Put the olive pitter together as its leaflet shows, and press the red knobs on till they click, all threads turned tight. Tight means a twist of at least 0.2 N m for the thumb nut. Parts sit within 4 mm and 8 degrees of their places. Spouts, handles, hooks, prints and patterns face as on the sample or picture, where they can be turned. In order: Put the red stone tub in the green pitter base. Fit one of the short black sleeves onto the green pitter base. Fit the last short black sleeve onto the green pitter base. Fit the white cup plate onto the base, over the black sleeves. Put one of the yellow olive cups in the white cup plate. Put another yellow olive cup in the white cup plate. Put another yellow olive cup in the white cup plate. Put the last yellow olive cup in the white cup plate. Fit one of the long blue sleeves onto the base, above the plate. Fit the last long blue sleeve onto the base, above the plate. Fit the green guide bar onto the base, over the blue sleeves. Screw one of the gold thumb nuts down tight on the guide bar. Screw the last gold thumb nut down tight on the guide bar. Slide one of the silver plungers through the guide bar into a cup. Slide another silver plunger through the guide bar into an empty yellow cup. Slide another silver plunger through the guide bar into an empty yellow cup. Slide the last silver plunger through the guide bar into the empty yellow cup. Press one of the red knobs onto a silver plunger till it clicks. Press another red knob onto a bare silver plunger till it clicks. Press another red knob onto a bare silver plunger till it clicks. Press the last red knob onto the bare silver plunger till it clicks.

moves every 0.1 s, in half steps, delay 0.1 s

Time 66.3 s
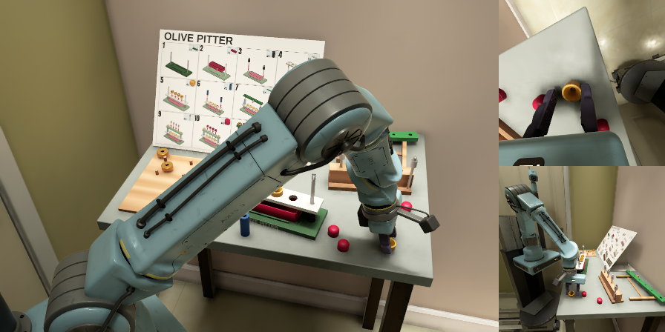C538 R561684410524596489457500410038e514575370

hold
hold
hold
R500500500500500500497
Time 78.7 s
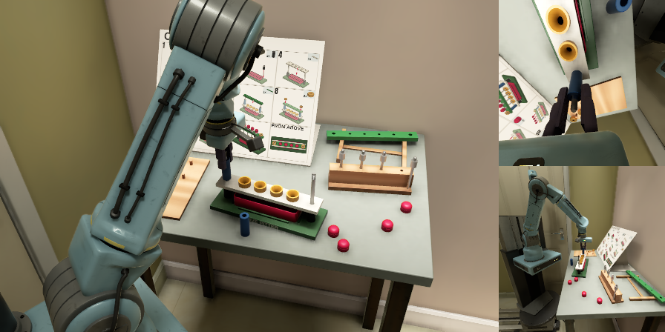C538 R479661452501600500457500410019e485558389

hold
hold
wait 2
R500498497
R499496496
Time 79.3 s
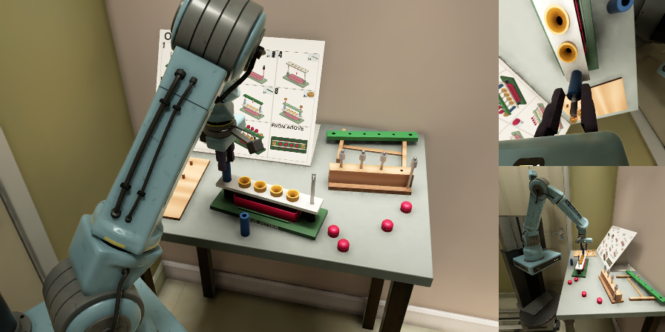C538 R479661452501600500456500410027e485558389

R497484497
R500470500
R502448496
R503438489
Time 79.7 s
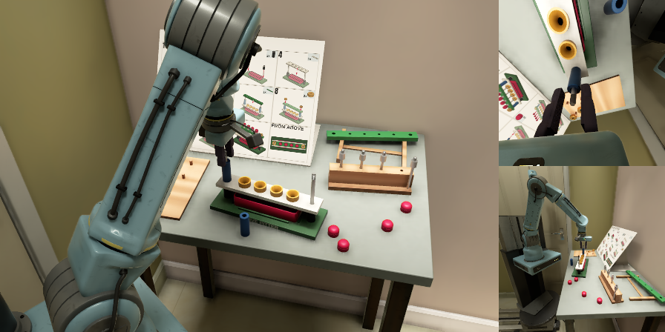C538 R479654452501600500456500410027e483554385

R509456475
R516484461e494484459
R520520446
R522550436501500501503
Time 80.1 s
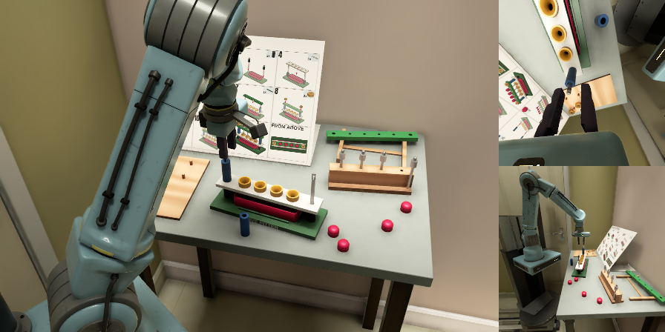C538 R481649445501600500456501410027e480551378

R522566433
R524568434499500501500
R519558444
R516548455
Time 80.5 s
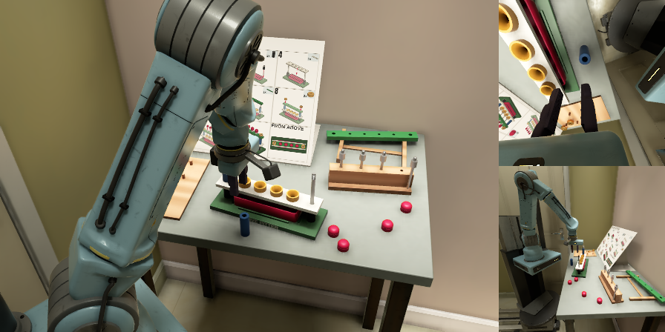C538 R486663431500600500456500410029e484552374

R511534468
R506522480
R502510493500498500500
hold
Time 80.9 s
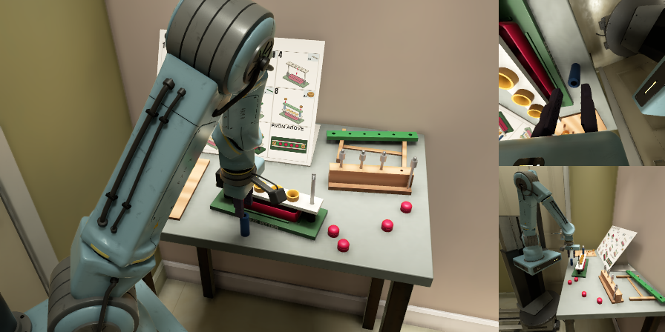C538 R488669424500600500457500410029e487553374

hold
hold
R500510500
R500522500
R501528501
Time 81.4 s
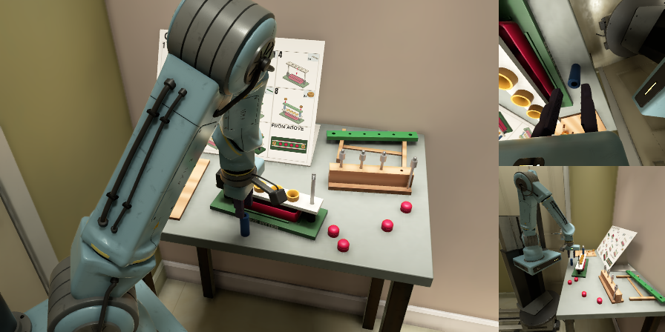C538 R488670425500600500457500410030e488554375

R503528503
R503524503
R500516503
R499508501
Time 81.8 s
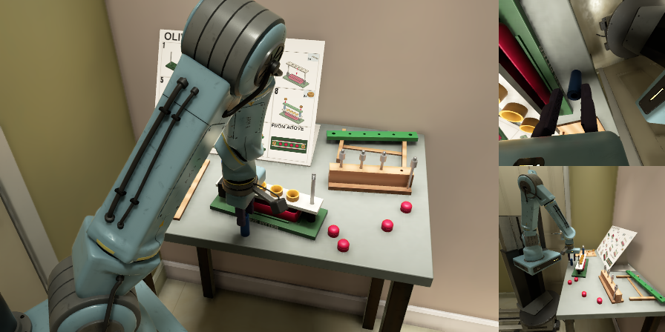C538 R488677425500600500457500410030e491557380

R500502500
hold
R500500500500500500486
hold
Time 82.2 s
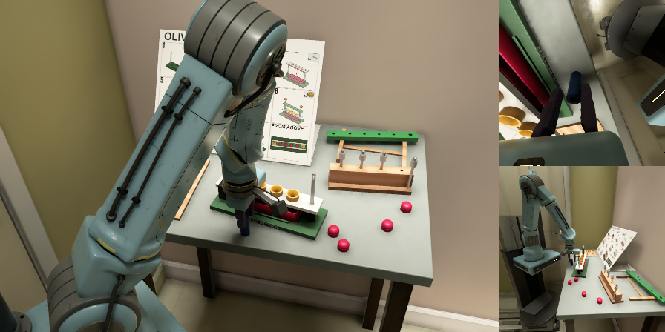C538 R488677425500600500457500410030e491558380

hold
hold
hold
hold
R500484500
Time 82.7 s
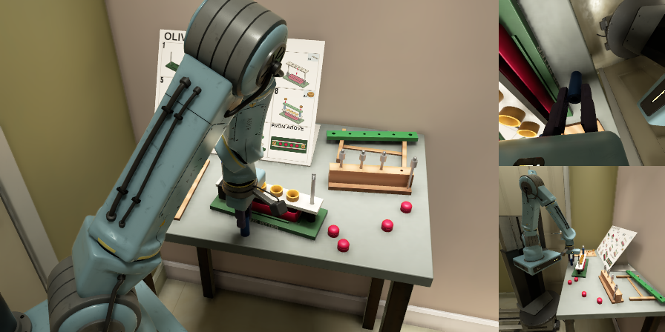C538 R488677425500600500457500410019e491558380

R503466500
R511442500
R523426504
R538416506
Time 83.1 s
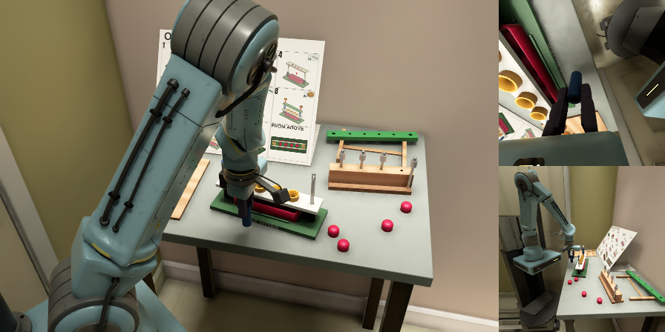C538 R490668426500600500457500410019e488554375

R552416509
R559418511e493490460
R562424511
R570430511
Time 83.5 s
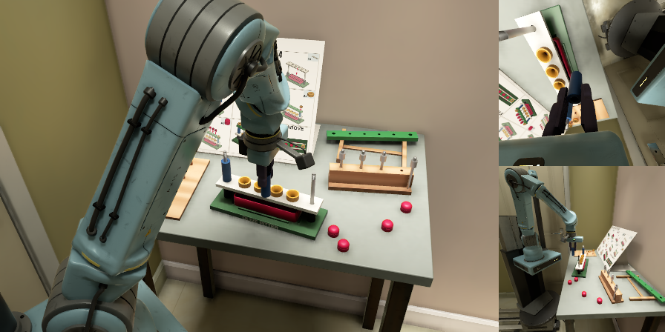C538 R501649427500600500457500410019e484550364

R577438513
R575466513
R570488511
R552502509
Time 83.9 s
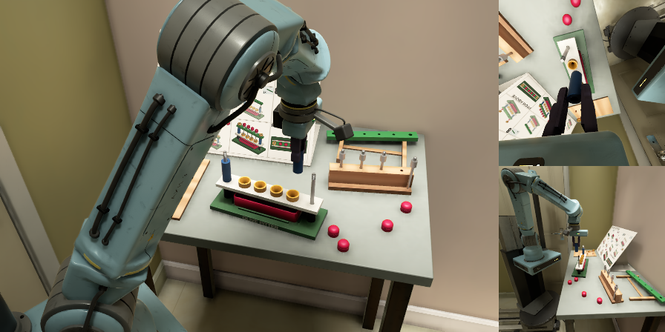C538 R518638430500600500457500410019e487551362

R530506505
R514504503
hold
hold
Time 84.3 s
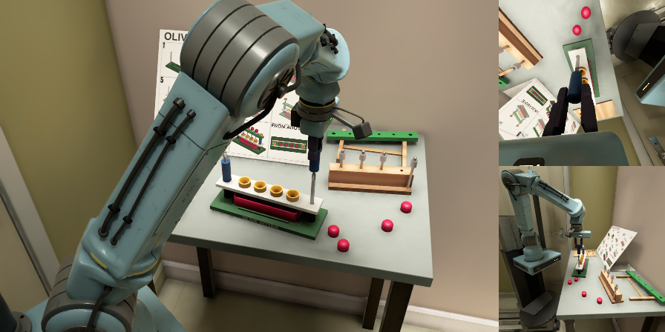C538 R524639431500600500457500410019e492554363

hold
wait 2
R499504499500502500500
R501508499
R501510499
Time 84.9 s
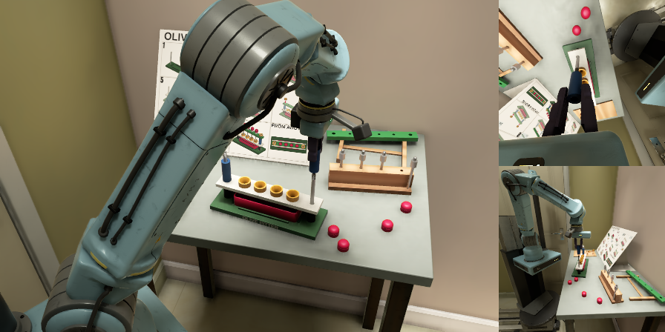C538 R524640431500600500456500410019e492555363

R500512500
R500512500
R500510500
R500508500
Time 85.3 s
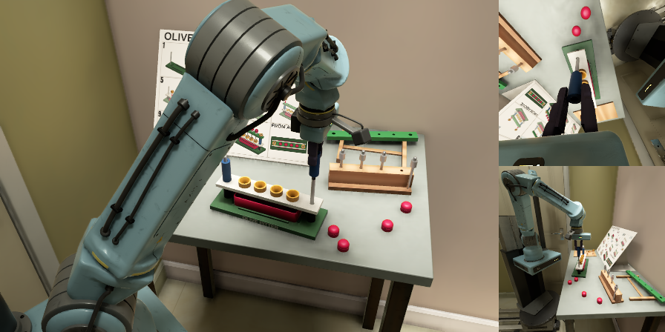C538 R524642431500600500456500410019e493555363

R500504500
hold
hold
R500514500
R500530500
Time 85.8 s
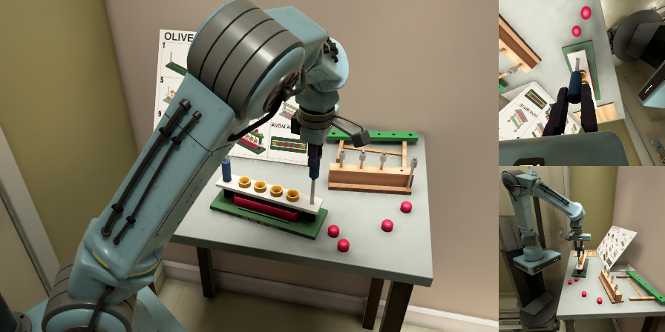C538 R524644431500600500456500410019e494556364

R500546500
R500556500
R500558500500502500500
R500552500
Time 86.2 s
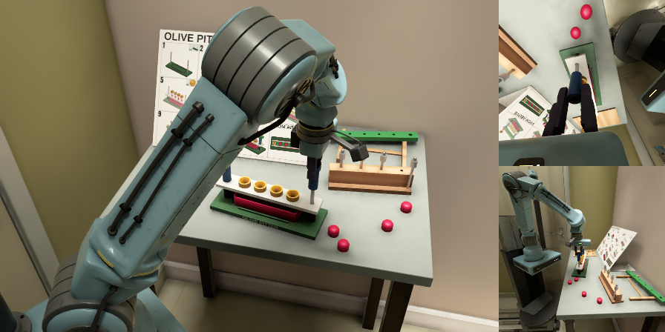C538 R524653431500600500456500410019e498559366

R500536500
R500522500500500500510
R500510500501500499508
hold
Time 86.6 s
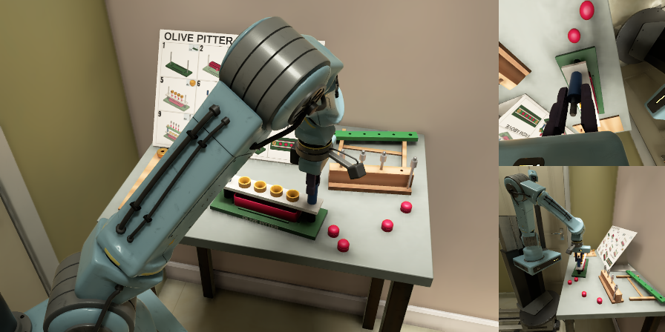C538 R524661431500600500456500410020e501562368

R500500500500500500500
hold
hold
hold
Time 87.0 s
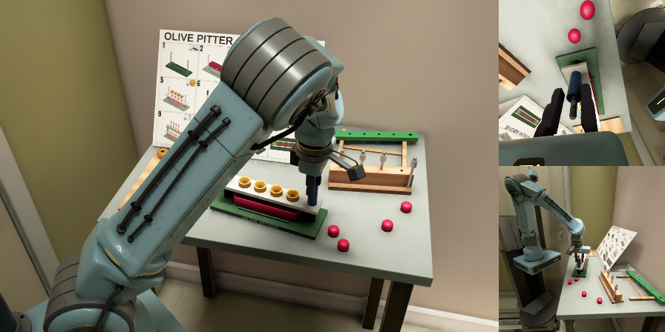C538 R524662431500600500456500410027e501562368

R500498497
R499496496
R497482497
R501466499e491488484
R513454493
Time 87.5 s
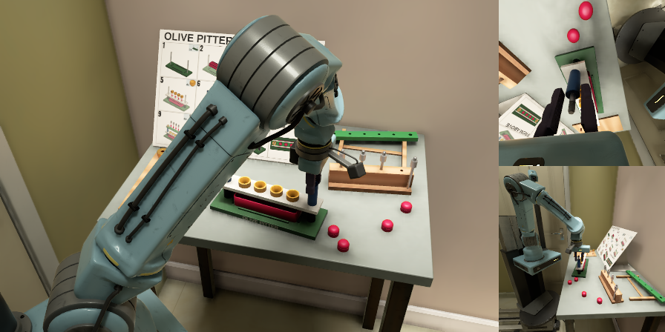C538 R524659430500600500456500410027e500561367

R527454488
R545472502500496497500
R561490522502494493504
R567506552503490489500
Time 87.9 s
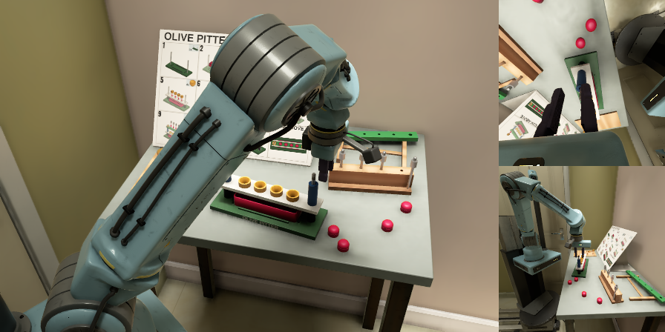C538 R531651430502600501457501410027e499560364

R564510577503488486507
R562512593503486483500
R557514594505486482503
R553512595506488483500
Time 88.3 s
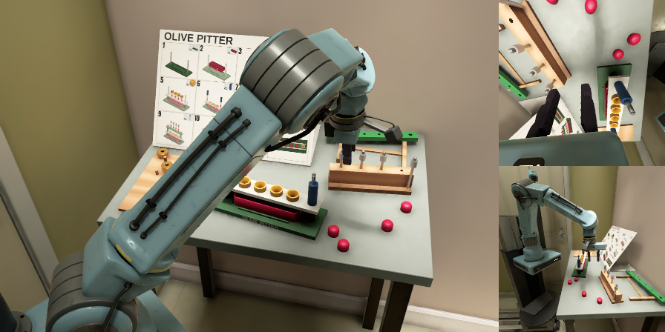C538 R546653447512599504466508406036e506568375

R553514598506488483500
R553518601506486483500e520564571
R549522599508486485503e517570571
R542532598508488485500e509572574
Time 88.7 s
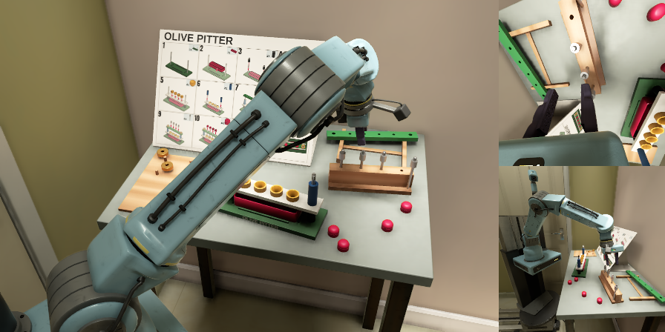C538 R559658470524596510478516404040e512584394

R533542597508490485500e503574577
R525550597506490486500e496580575
R518554590508492488500
R511554582506492489500
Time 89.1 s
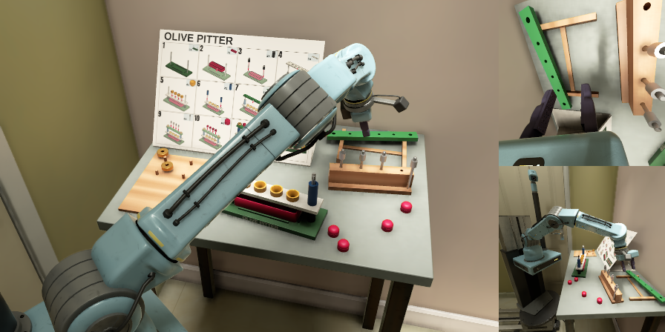C538 R564666488532594516486521403040e512597407

R509548568506492492500
R505532547504494493500
R503518527
R499508514503500497500
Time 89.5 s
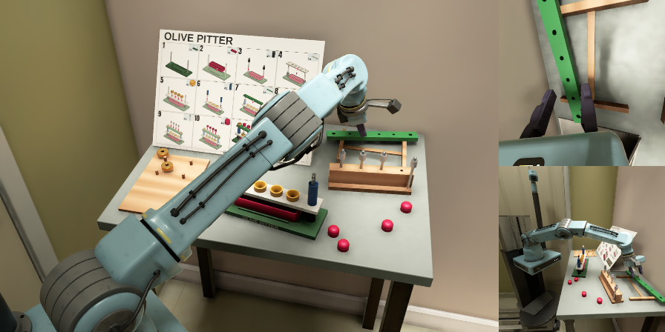C538 R566675501536591520492525403040e509613419

R500504506501500499500
hold
hold
hold
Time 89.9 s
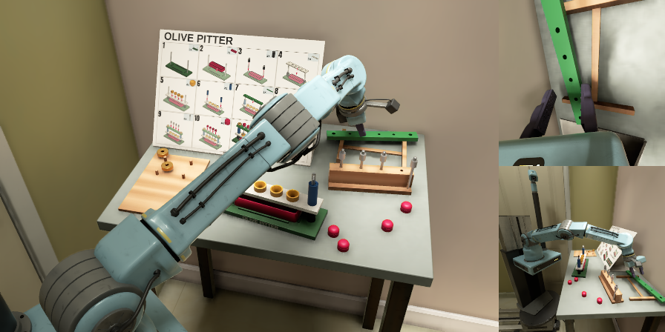C538 R566676502537591521492525404040e508615421

R500500500
R500506503
R500518506
R501528507
R503530509
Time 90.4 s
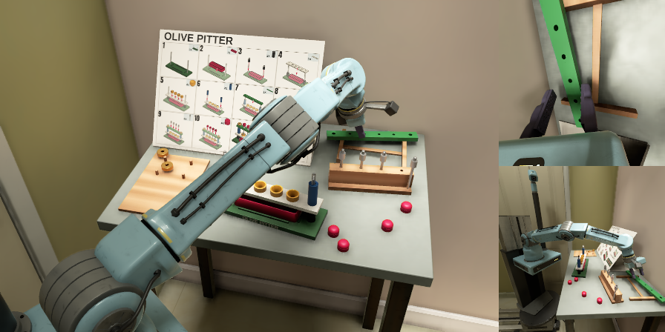C538 R566678503537591521492525404040e508616421

R501528510
R501522510
R500514506
R500506503
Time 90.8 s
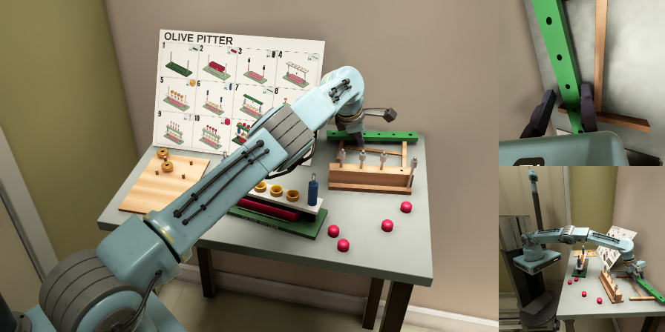C538 R566684505537591521492525404040e507622424

hold
hold
R501500499500500500485
hold
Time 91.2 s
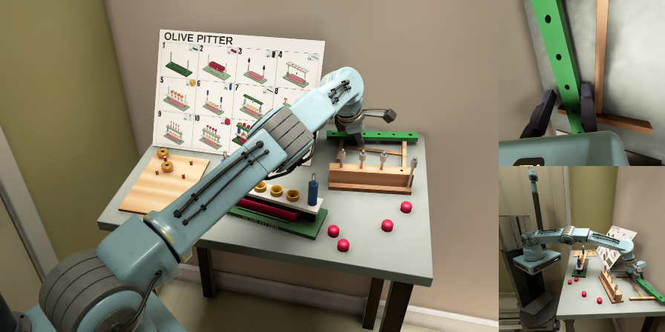C538 R566684505537591521492525404038e507623425

R500500500
hold
hold
R500500500500500500494
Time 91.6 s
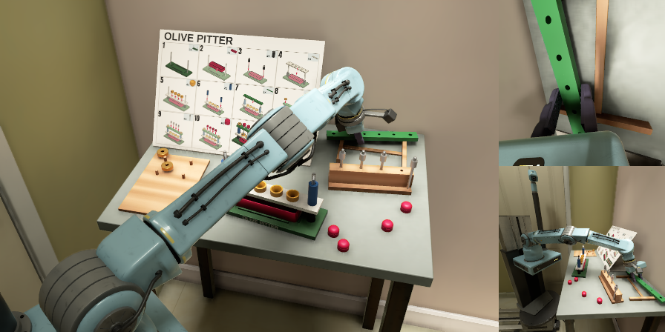C538 R566684505537591521492525404029e507623425

hold
hold
R499484499
R497468494
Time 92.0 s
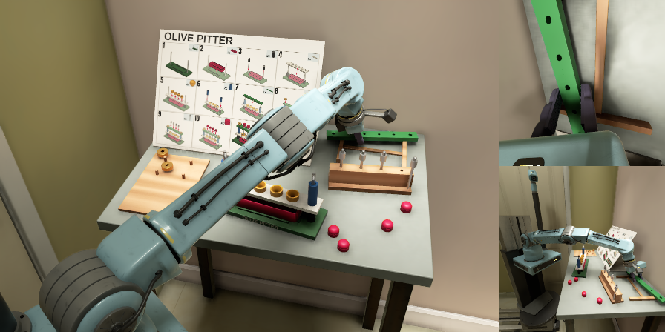C538 R566683505537591521492525404029e507622424

R495452474500502500500
R490446454500504500500
R485440437500506500500
R481438427500506500500e514398424
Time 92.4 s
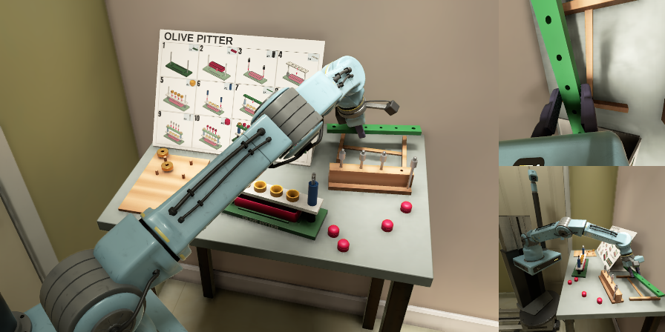C538 R564672496537591520489525404029e510605415

R477438420500508500500
R475440420500508500500
R463442425500508500500
R453448426500510500500
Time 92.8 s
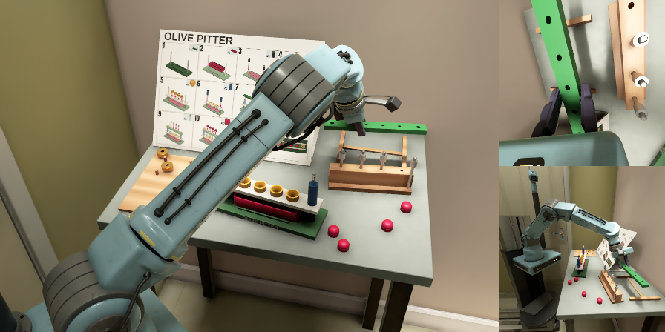C538 R559660481539590518485526405029e510588402

R439456431499510501500
R427464439499510501500e458428452
R418472448500512500500e452434460
R411478454500512500500
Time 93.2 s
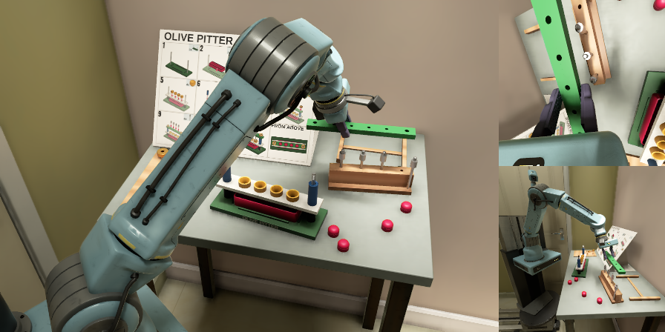C538 R545651466540591515477526406029e502570390

R405482457499510501500
R405484460499510501500
R407486461500510500500
R405484460500510500500
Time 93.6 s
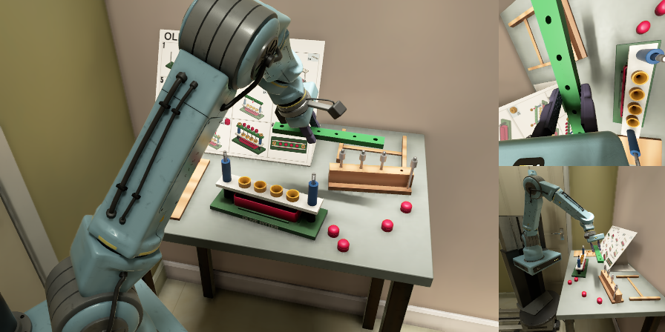C538 R524647456540591512469526408029e489557384

R407486461500510500500
R407488461500512500500e443468480
R413496466499510501500
R425508469499508501500
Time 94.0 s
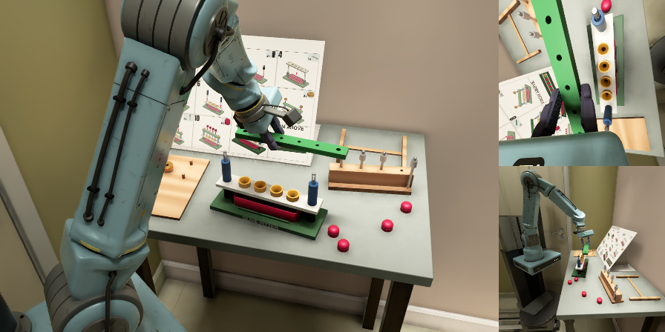C538 R504644448541591509462526411029e475549379

R450518481500506500500
R475522491
R492516497
hold
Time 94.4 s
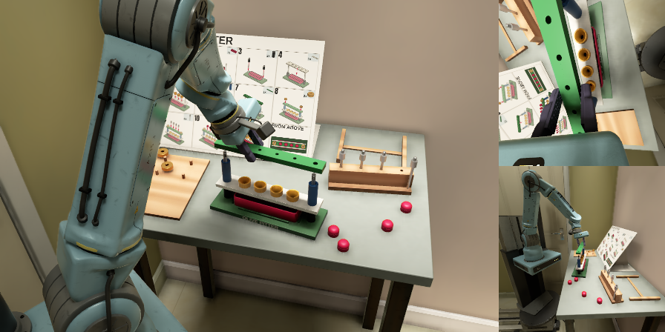C538 R495648444541591507459526413029e469547379

R499500501
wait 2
R500502500
R500506500
R500510500
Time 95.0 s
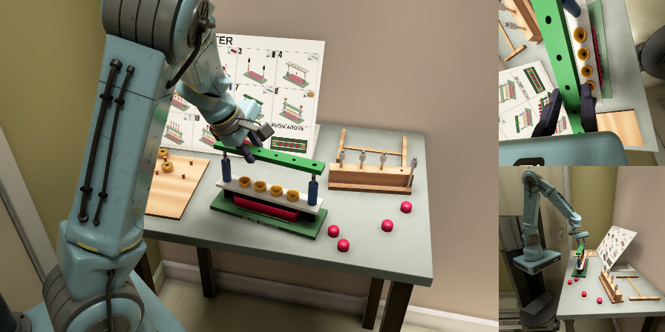C538 R495649444541591507459526413029e470547380

R500510500
R500510500
R500510500
R500510500
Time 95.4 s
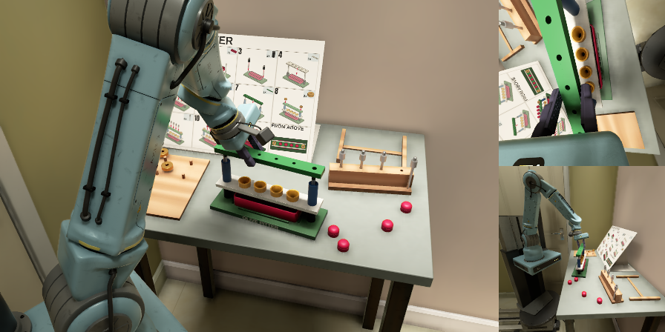C538 R495652444541591507459526413029e471548381

R500508500
hold
hold
hold
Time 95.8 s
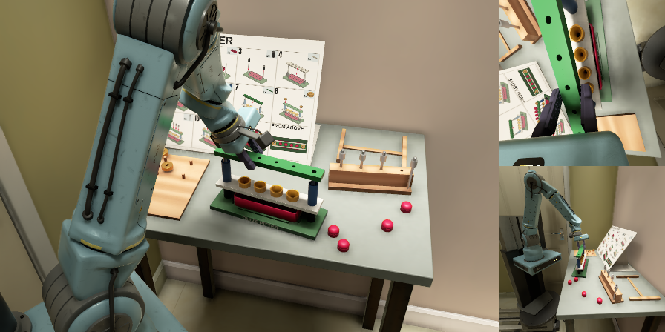C538 R495653444541591507459526413029e472548382

R500510500
R500520500
R500520500
R500516500500500500510
